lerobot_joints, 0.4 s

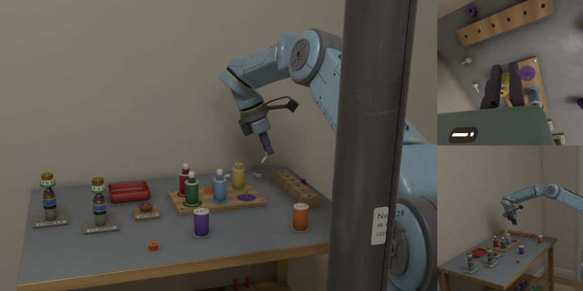R joints 5 60 20 52 -68 94 -94, 735 -47 926, -5 -38 -92, -99 12 0, 13. Torso joints 495. Base. Camera -416 413 1297, 92 -27 -28, -28 -96 0
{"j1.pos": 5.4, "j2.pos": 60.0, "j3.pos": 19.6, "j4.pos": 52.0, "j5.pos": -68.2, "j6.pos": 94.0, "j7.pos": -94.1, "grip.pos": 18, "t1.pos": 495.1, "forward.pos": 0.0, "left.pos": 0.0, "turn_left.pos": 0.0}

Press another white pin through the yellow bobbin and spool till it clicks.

{"j1.pos": -7.6, "j2.pos": 62.7, "j3.pos": 8.7, "j4.pos": 48.4, "j5.pos": -81.9, "j6.pos": 96.6, "j7.pos": -99.6, "grip.pos": 7, "t1.pos": 495.1, "forward.pos": 0.0, "left.pos": 0.0, "turn_left.pos": 0.0}
